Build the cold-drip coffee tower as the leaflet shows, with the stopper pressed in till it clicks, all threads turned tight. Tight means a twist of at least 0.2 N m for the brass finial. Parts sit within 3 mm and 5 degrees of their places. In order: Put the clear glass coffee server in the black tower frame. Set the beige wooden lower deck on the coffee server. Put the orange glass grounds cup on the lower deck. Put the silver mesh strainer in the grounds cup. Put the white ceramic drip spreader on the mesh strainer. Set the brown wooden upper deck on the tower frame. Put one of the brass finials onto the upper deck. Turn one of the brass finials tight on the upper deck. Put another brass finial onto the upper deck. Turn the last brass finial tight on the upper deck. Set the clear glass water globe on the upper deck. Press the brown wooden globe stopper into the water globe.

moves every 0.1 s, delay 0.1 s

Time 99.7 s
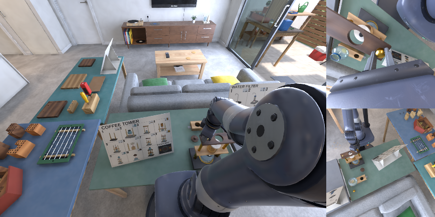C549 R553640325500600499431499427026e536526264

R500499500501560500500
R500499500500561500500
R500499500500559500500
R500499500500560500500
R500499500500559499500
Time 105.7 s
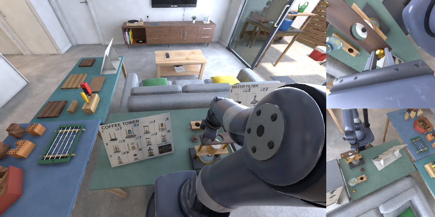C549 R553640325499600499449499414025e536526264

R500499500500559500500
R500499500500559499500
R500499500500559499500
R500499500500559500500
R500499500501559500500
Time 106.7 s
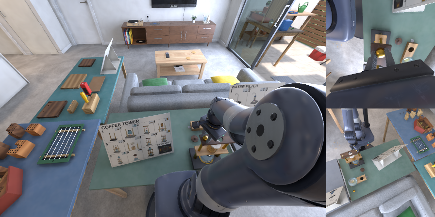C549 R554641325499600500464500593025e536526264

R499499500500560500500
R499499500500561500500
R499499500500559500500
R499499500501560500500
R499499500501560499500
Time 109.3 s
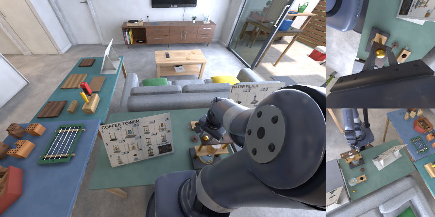C549 R553640325500600500424500565034e536526263

R500500501500440500500
R500500500500441501500
R500499500499441500500
R500499500500440500500
R500500500500440500500
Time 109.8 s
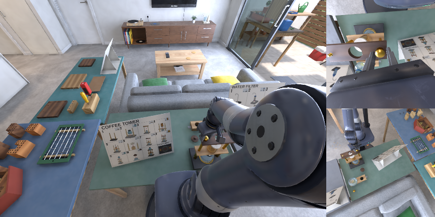C549 R553640325500600500408499460034e536526263

R500500499500440500500
R500500500500441500500
R500500500500441500500
R501500500500441500500
R501500499500440500500
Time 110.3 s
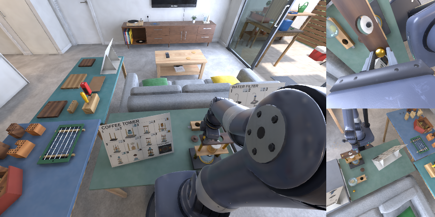C549 R553640325500600500497500400034e536526263

R500500499500441500500
R500500499500441500500
R501499500499444500500
R501499500500466500500
R500500500500487500500
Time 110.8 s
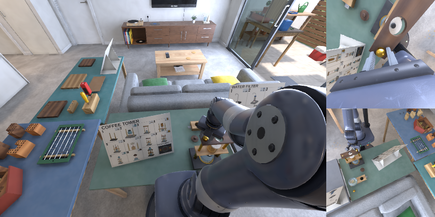C549 R553640325500600499585500447034e536526263

hold
hold
R501500500500525500466
R500500500500550500500
R500500501500559500500
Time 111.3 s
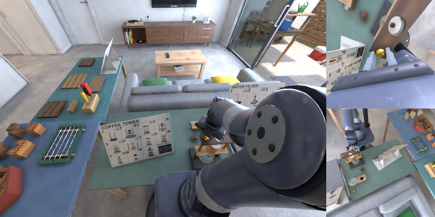C549 R553640324500600499572500431027e536526263

R500500501500559500500
R500500501501559500500
R500500501501559500500
R500500500500559500500
R500499500500560500500
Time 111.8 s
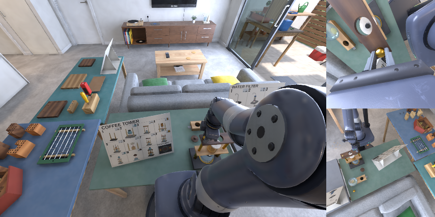C549 R553640325499600500470500405026e536526263

R500499500500559500500
R500499500500560500500
R500499500500559500500
R500499499500560500500
R500499499500560500500
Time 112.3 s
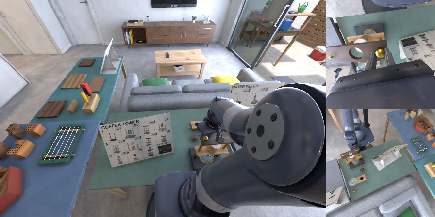C549 R553640325499600500401499485026e536526264

R500499499500560500500
R499499499500559500500
R499499499500561500500
R499499499500559500500
R499499499500559500500
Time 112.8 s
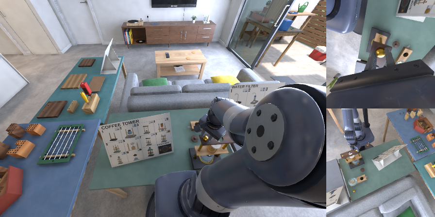C549 R554641325499600500444500583026e536526263

R499499499500560500500
R498499499500559500500
R498499500500559500500
R498499500500559501500
R498499500501560501500
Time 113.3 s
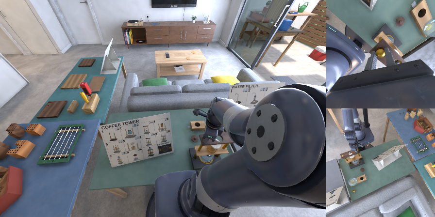C549 R554641324500600500551500586026e536526263

R498499500500559500500
R498499500500560500500
R498499501500556500500
R499499501501535500500
hold
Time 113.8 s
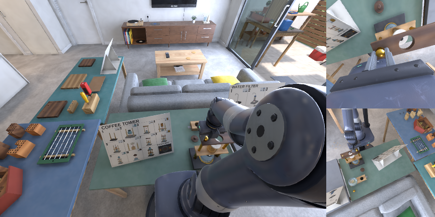C549 R553641324499600499600501499026e536526264

hold
R499499501500500500500
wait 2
R499499501500475500510
R499499501500451500508
R500499500500442500500
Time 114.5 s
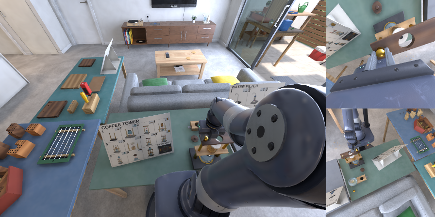C549 R553641324499600500600501507030e536526263

R501499500500442500500
R501500500500442500500
R501500501500442501500
R500500500500442501500
R500500500500441500500
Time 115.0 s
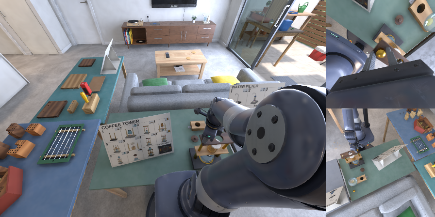C549 R554640325499600500540500592034e536526263

R500500500500441500500
R500500500500443500500
R501500501500442500500
R500499500499442500500
R500499500499442500500
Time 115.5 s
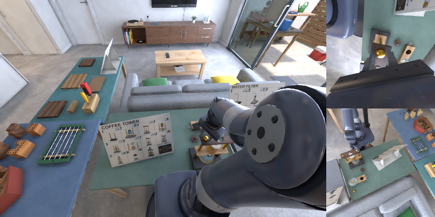C549 R553640325499600500437499577034e536526263

R500500500500442500500
R500500500500443500500
R500500500500442500500
R500500500500443500500
R500500500500443500500
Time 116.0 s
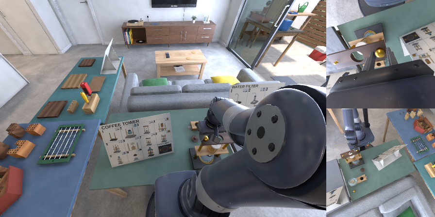C549 R553640325500600500402500479034e536526263

R500500500500441500500
R500500500499442500500
R500500499499443500500
R501500499500444500500
R501499499500442501500
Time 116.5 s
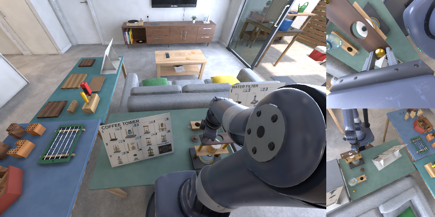C549 R553640325500600499472499404034e536526263

R500499500500442500500
R500500500500443500500
R501500500500447500500
R501500500500466500500
R500500500500488500500
